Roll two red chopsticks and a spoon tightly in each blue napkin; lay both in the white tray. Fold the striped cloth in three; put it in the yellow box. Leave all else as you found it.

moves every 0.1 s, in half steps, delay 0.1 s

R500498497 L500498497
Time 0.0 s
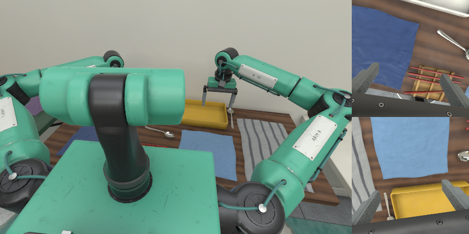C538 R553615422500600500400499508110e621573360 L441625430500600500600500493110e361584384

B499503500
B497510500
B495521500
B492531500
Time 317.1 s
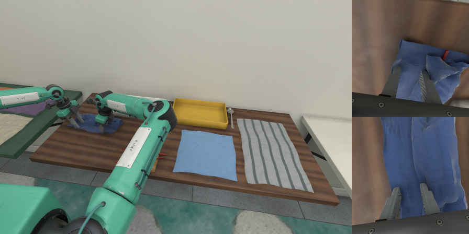C538 R407671439471595509515495599035e493597375 L372672445530595499518495598034e291603380

R500500494499500499500
L499502496
hold
hold
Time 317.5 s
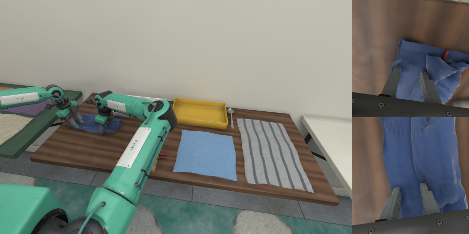C538 R407671438472596508515496599035e493597375 L372672445530595499518496598034e291603380

R500500497500500500504 L500502494499500501506
R500500494500500500508 L499502493499500501511
R501500493 L499502493
R501500493500500500504 L499502490500500500506
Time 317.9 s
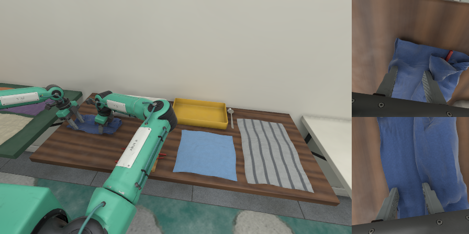C538 R407671438472596508515496599043e493597375 L372672444529596498518496598045e291603380

R499500493 L499502490
R499500493500500500505 L497502492499500501505
R500500494 L497502492
R500500494500500500504 L500502492500500500506
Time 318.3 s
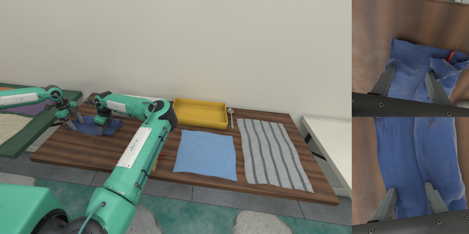C538 R407671437472596508515496599052e493597375 L372672443529596498518497598056e290603380

R501500493 L499502490
R501500493500500500504 L499502490500500500505
R500500494 L500502492
R500500494500500500505 L499502493499500501506
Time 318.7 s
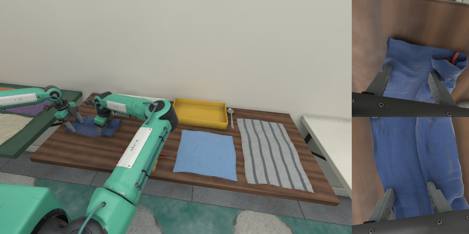C538 R407671436471596508515497599060e494597375 L371672441530596497518497598066e289603379

R500500494 L497502492
R500500494 L497502492
R500500494 L499502493
hold
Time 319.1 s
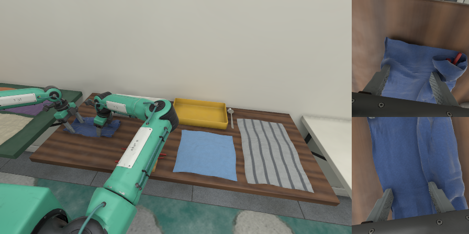C538 R407671435471596507515497599064e494597374 L371672440529596497518498598072e289603379

hold
hold
R503486494499498499500 L497490494500502503500
R507474490499496496490 L496476490500502506490
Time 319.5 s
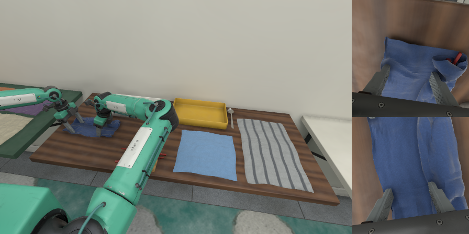C538 R407671434472596507515497599064e494597374 L371672440529596497518498598072e289603379

R511468486499494493490 L494468483500500506490
R516472482497494494472 L493470479500500506468
R521480479497496494500 L490480476500500506500e497478494
R523490477499496496500 L490490473500500506500e493484493
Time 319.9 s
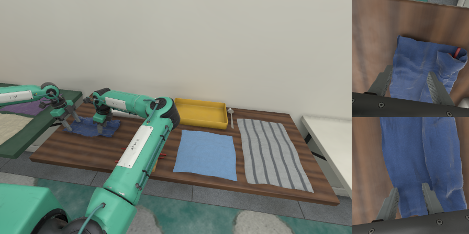C538 R410665431475597504511498599032e495593373 L369666437525597496519499598062e287599378

R520502475499496496500 L490498470500500506500
R516510473497496494500 L492508472500500506500
R509508483 L494506483
hold
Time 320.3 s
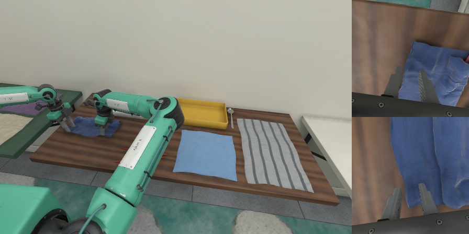C538 R414666426479598502508499600031e499591371 L367667431521598496519500598030e285596376

L501498499
hold
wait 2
R504510499500500500497 L499512501500504500500
R507522499 L497524506500506500500
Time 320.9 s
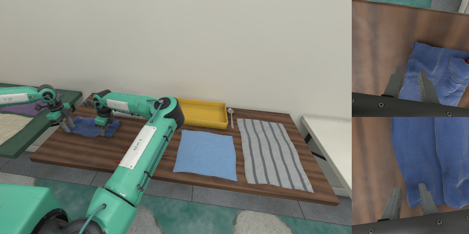C538 R414666426479598502508500600031e499591371 L367667431521598496519500598030e285596375

R504522499 L499524504500504500500
R501516499 L500516500
R500510497 L500510497
R500504497 L500506497
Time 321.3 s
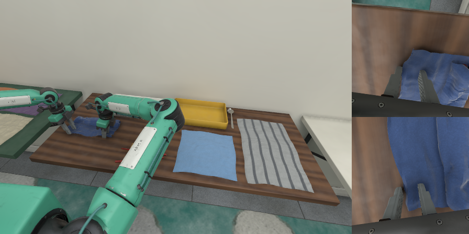C538 R414671427479598502508500600028e499594372 L367672432521598495522500598030e285599376

R500502497 L500504497500500500497
Re496500501 L500504497500500500496
hold
hold
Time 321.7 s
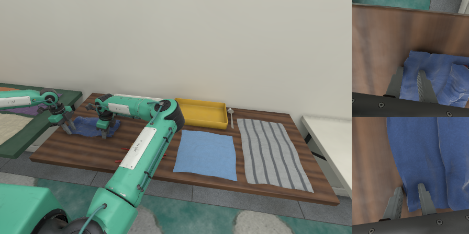C538 R414671426479598502508499600028e499594372 L367672432521598496522500598026e285599376

hold
hold
R501500501500500500495 L500504500499500501497
R503500503500500500490 L500504503499500501492
R501500504 L501504504
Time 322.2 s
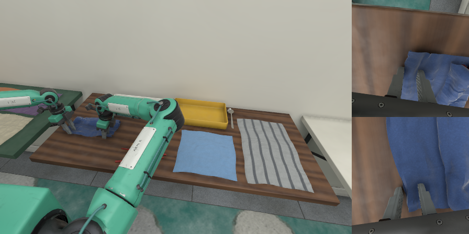C538 R414671427479598502508499600024e499594372 L367672432521598495522500598023e285599376

R501500504500500500496 L501504504500500500495
R501500504 L501504504
R501500504500500500496 L501504504500500500497
R501500504 L501504504
